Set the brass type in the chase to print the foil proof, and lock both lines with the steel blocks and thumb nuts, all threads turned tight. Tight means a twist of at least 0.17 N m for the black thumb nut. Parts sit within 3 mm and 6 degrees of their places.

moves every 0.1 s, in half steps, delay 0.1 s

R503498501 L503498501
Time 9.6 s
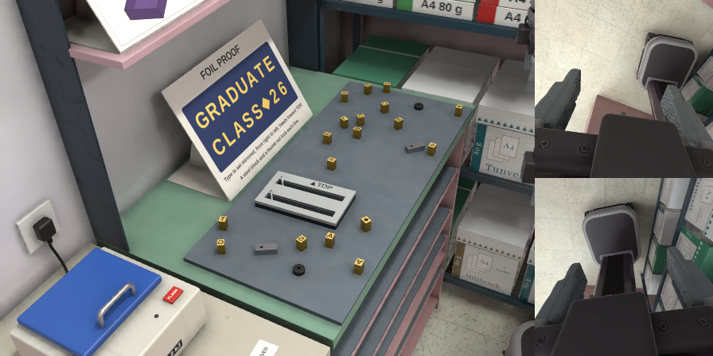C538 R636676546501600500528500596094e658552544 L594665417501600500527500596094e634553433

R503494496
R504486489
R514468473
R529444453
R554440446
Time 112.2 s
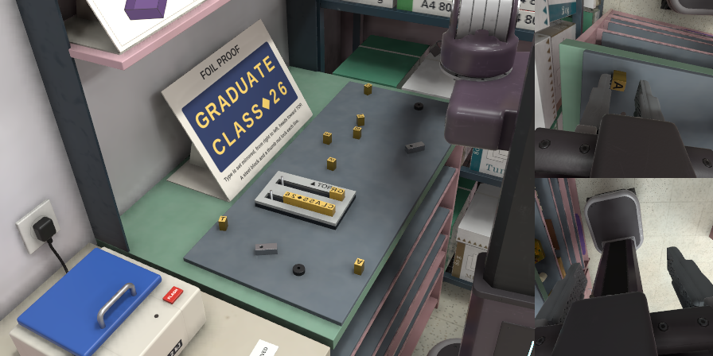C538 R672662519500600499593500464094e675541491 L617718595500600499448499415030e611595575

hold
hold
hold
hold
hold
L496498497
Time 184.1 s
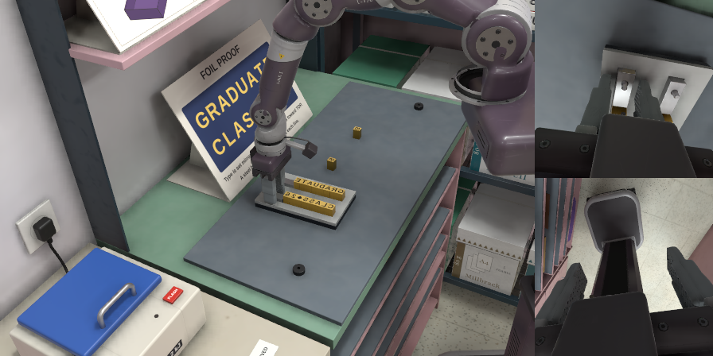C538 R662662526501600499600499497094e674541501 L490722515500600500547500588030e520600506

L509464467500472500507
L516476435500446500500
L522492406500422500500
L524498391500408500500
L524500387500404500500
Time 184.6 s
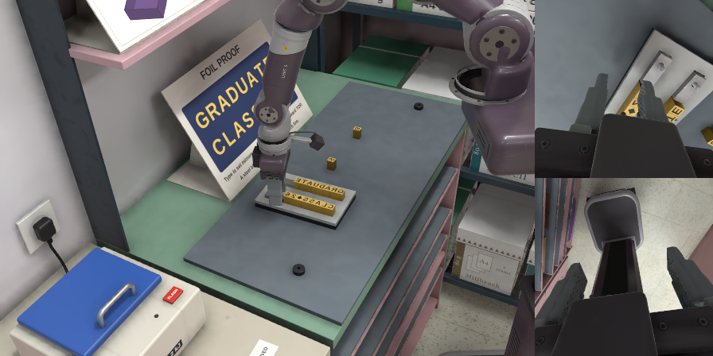C538 R662662526500600499600499497094e674541501 L493716502499600500509500600037e520594497

L526500386499404498500
L529500387499404498500
L526504391498406501500
L524508400498416501500
L517508428499440498500
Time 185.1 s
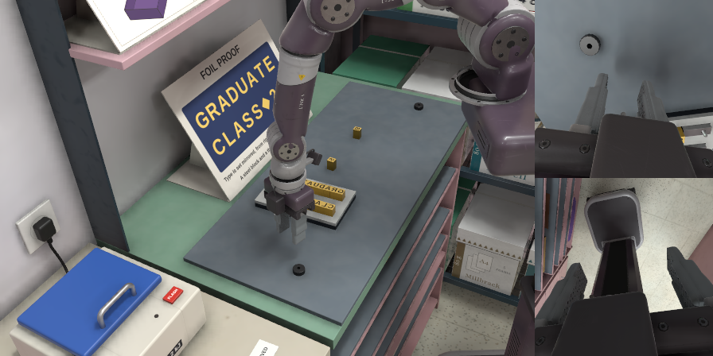C538 R662662525500600499600500497094e674541501 L499717472500600500428499569037e521593475

L510506460499466498500
L503502483498486501500
hold
L503498501498500501500
hold
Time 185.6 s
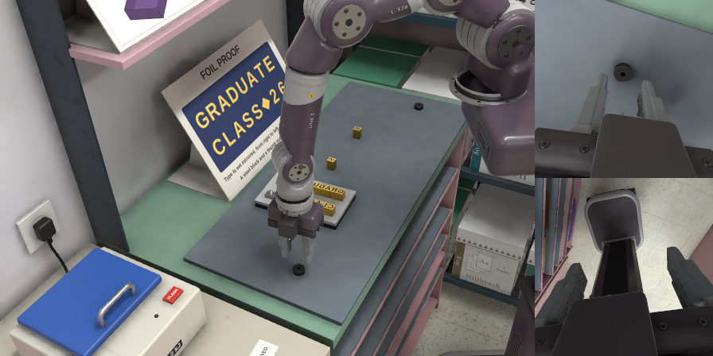C538 R662662525501600499600499497094e674541501 L502718461500600500410500544037e522594466

hold
hold
hold
L501498502
L502498504
hold
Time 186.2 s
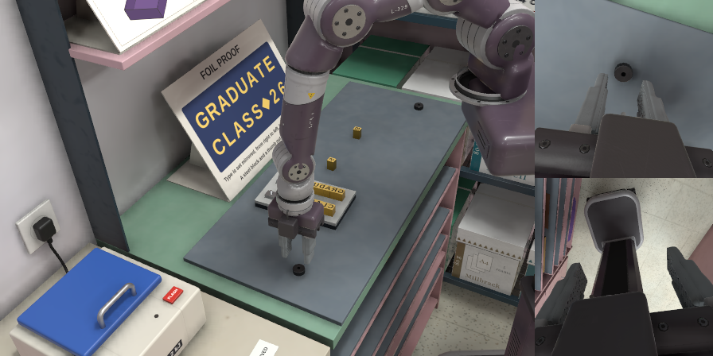C538 R662662525500600499600499497094e674541501 L502718461500600500410500544037e522594467

L503498501
hold
hold
L503514501
L503532501
L503540501
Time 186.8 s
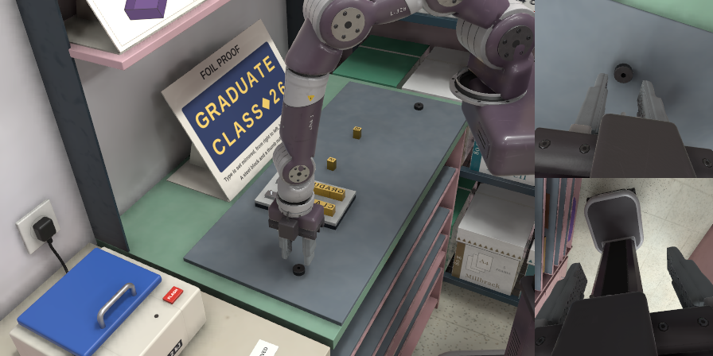C538 R662662525500600499600500497094e674541501 L502722462500600500410500544037e521597467

L502540499
L503528501
L503514501
hold
L503500501
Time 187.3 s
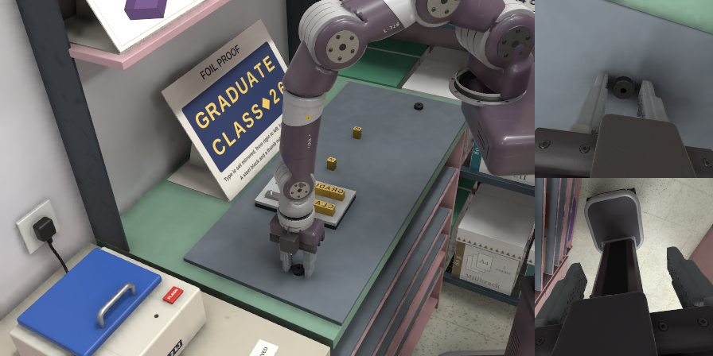C538 R662662525500600499600500497094e674541501 L502729461500600500410500544037e520604466

hold
L502498499500500500463
hold
hold
hold
L501498502
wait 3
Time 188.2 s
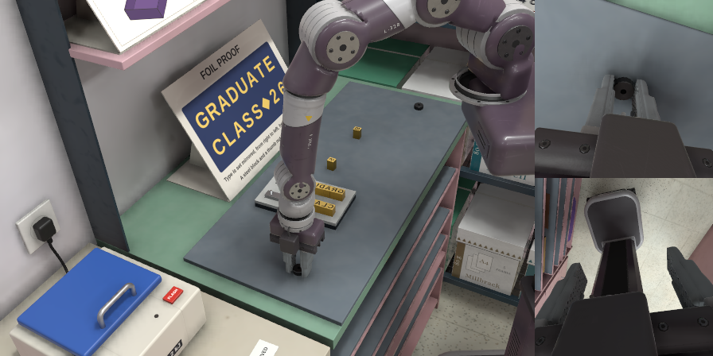C538 R662662525500600499600499497094e674541501 L502729461500600500410500544024e520604466

L503484501
L503466501
L502444504500498500500
L501434511500494500500
L498452538500480500500
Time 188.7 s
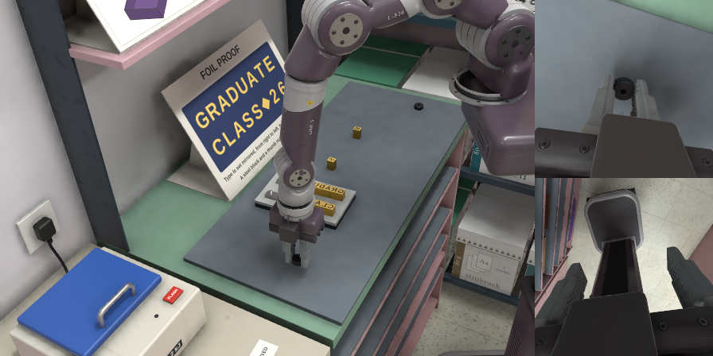C538 R662662525501600499600499497094e674541501 L502720462499600500410499543024e521597467

L495478569501466497500
L490494595502452499500
L487498612503442501500
L489498618503440501500
L490498620502440499500
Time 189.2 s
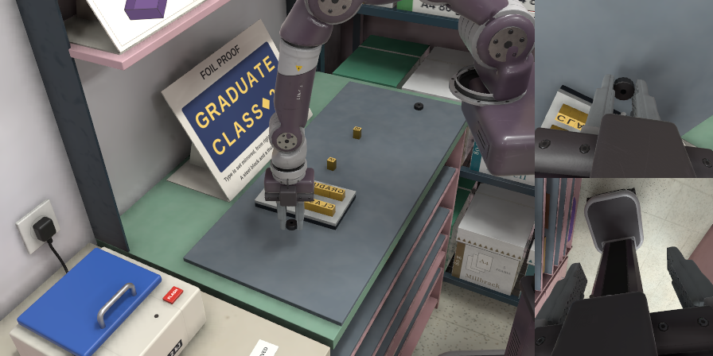C538 R662662526501600499600499497094e674541501 L499716487500600499400500498024e521592487

L490498620502438499500
L488498621503438501500
L489500618503440501500
L488500616503440501500
L491504599503448501500
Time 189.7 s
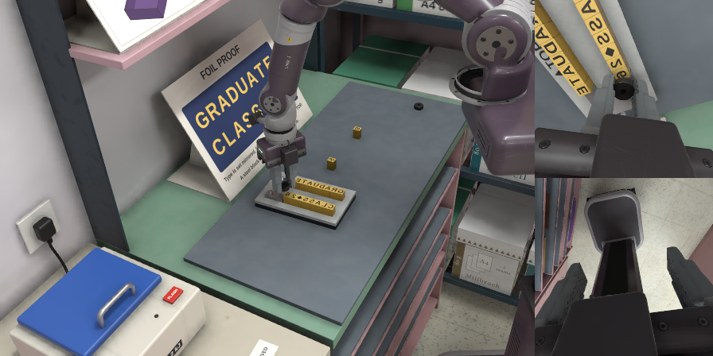C538 R662662526500600499600499497094e674541501 L496716516501600499414500449024e522594505

L494508576503460501500
L495508542503478501500
L500504513500492500500
L501500502
hold
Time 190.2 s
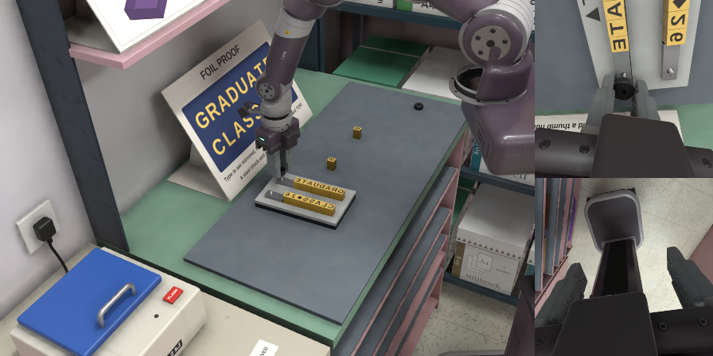C538 R662662526500600499600499497094e674541501 L494718529501600499429500429024e524599515

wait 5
L503498496
hold
hold
hold
L504500498
L505504497
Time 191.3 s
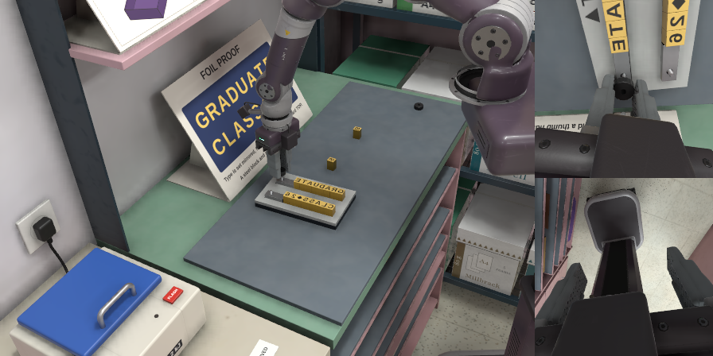C538 R662662526500600499600499497094e674541501 L494718529501600499429500429024e524599515

L506506495
L506508495
L505508496
L503508496
L502508499
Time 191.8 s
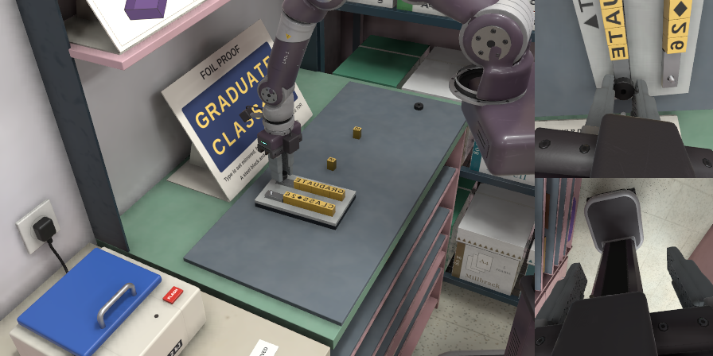C538 R662662526500600499600499497094e674541501 L495720528501600499429500429024e523601515

L504506498
L504504498
hold
hold
L502502499500518500506
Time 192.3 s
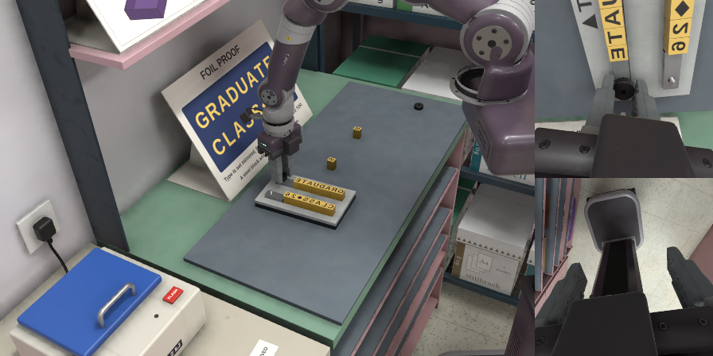C538 R662662526500600499600500497094e674541501 L495721528500600499429500429024e523601515

L502500499500540500500
L502500499500570500500
L502500499500596500500
L502500499500608500500
L502500499500608500500
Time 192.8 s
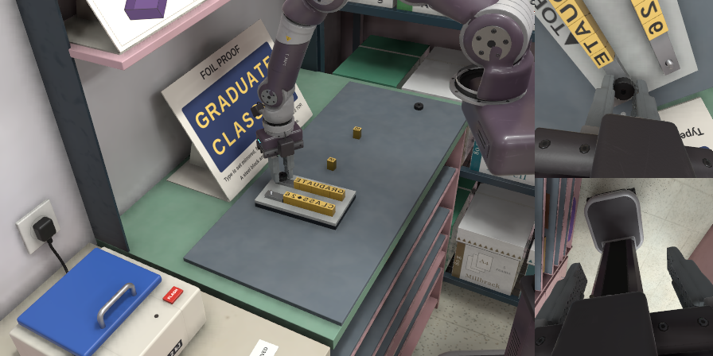C538 R662662526500600499600499497094e674541501 L495721528500600500404500472024e523601515

L504500498500610500500
L504500500500610500500
L504500500500610500500
L504500498500612500500
L504500498500610500500
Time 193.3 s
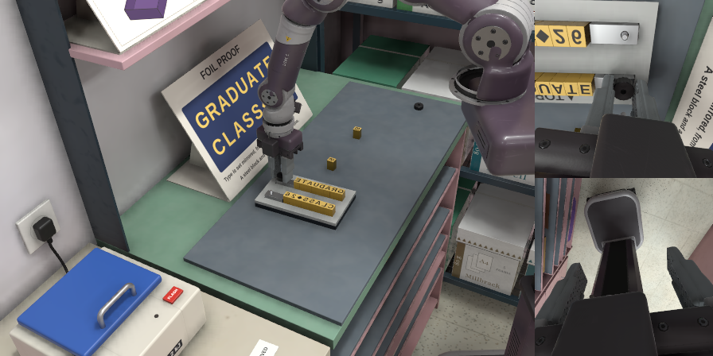C538 R662662526501600499600499497094e674541501 L495721528500600500435500576024e523601515

L504500498498610501500
L504500498498610501500
L504500498500608500500
L504500498500610500500
L505500497500610500500
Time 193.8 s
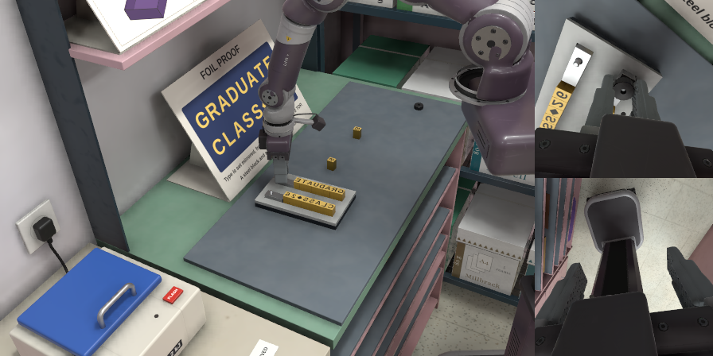C538 R662662526500600499600499497094e674541501 L495721528500600500532500595024e523601515

L505500497498608501500
L504500498498610501500
L504500498497610499500
L503500496497610499500
L503500496500610500500
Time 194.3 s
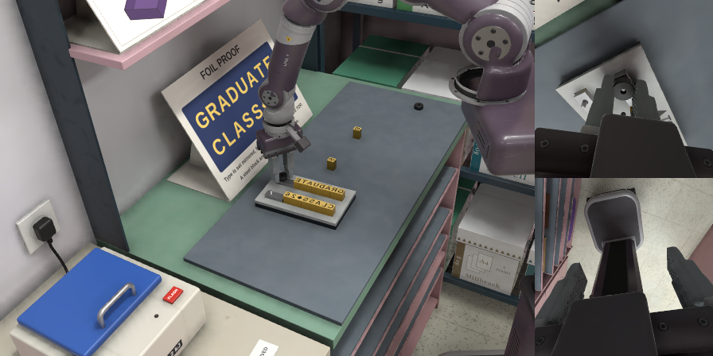C538 R662662526500600499600500497094e674541501 L495721528500600500598500520024e523601515

L503500496500610500500
L503500496498608501500
L503500496498610501500
L503500496500610500500
L503500496500610500500
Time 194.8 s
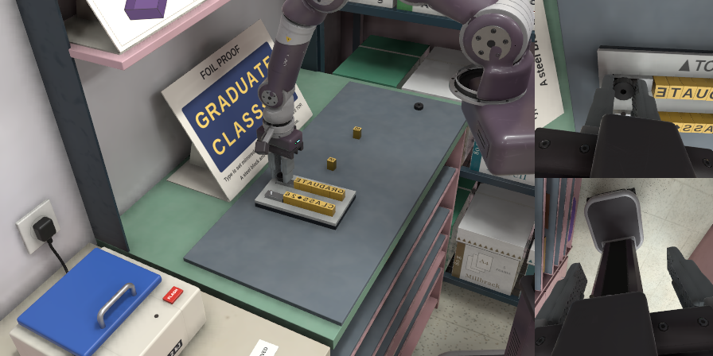C538 R662662526500600499600500497094e674541501 L495721528500600500567500426024e523601515

L501500497498610501500
L501500497498604501500
L502500499500582500500
L502500499500552500510
L502500499500526500506
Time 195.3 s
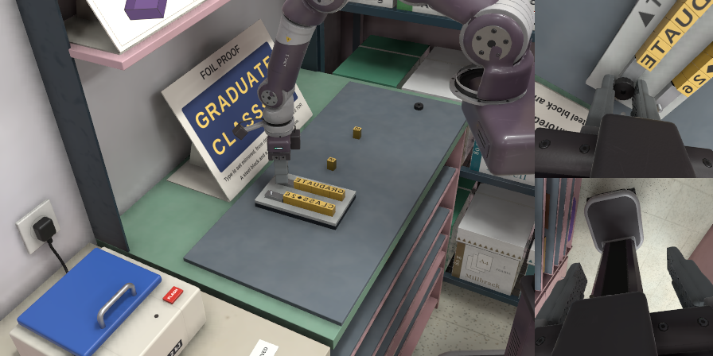C538 R662662526500600499600500497094e674541501 L495721528501600500484500401024e523601515

hold
hold
L502496499500496500500
L504494498500480500500
L504494498501458502500
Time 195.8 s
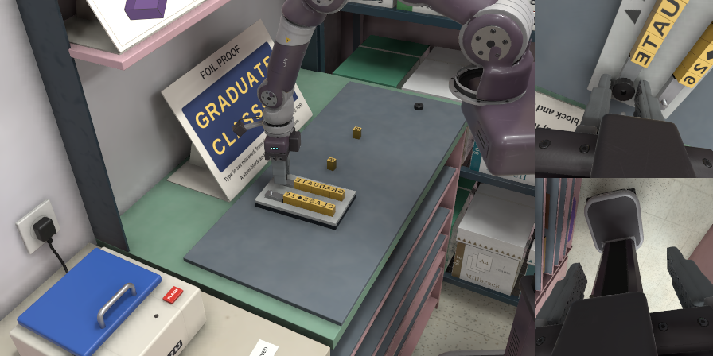C538 R662662526500600499600499497094e674541501 L495721528501600500480500402030e523601515

L502496499501426502500
L502498499500398500500
L500498500500386500500
L502498499500384500500
L502498499502382499500
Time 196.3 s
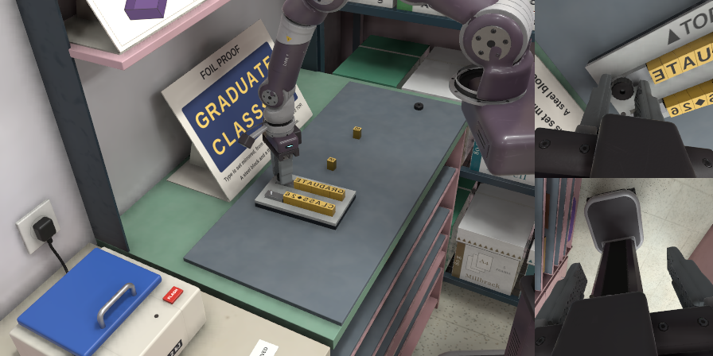C538 R662662526500600499600499497094e674541501 L495721528500600500550500413030e523601515

L502498499502384499500
L501498497500384500500
L501498497500382500500
L502498499500384500500
L502498499500384500500
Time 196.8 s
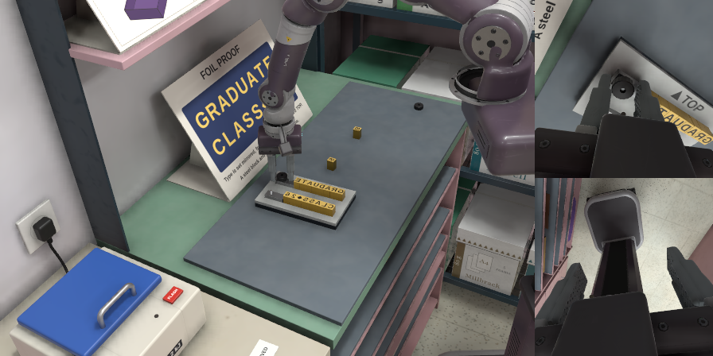C538 R662662526500600499600499497094e674541501 L495721528500600500598500518030e523601515

L502498499500384500500
L502498499502382499500
L502498499502382499500
L502496499500384500500
L502496499500382500500
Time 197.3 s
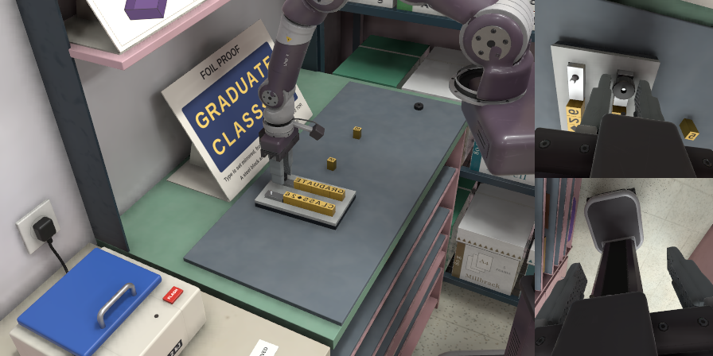C538 R662662526500600499600499497094e674541501 L495721528500600500528500596030e523601515

L502498499500382500500
L502498499500382500500
L502498499500384500500
L504498498503384501500
L504498498501384502500
